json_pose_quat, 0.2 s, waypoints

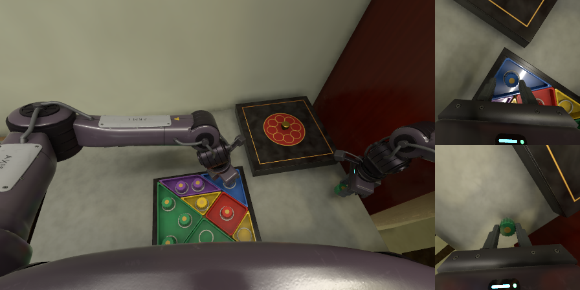R 357 -435 861, 0 1 -100, 90 -45 0, 35. L 411 -44 872, 15 -21 -97, -82 -58 0, 50. Base. Camera 126 -6 1500, 55 -1 -84, -3 -100 0
{"right": {"position": [0.357, -0.435, 0.861], "rotation": [0.004, -0.850, -0.526, -0.002], "gripper": 0.035}, "left": {"position": [0.411, -0.044, 0.872], "rotation": [0.057, 0.881, -0.455, 0.116], "gripper": 0.050}, "base": [0.000, 0.000, 0.000]}

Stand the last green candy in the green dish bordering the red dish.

{"right": {"position": [0.344, -0.388, 0.877], "rotation": [0.001, -0.843, -0.538, 0.000], "gripper": 0.033}, "left": {"position": [0.440, -0.005, 0.872], "rotation": [0.051, 0.902, -0.413, 0.118]}}
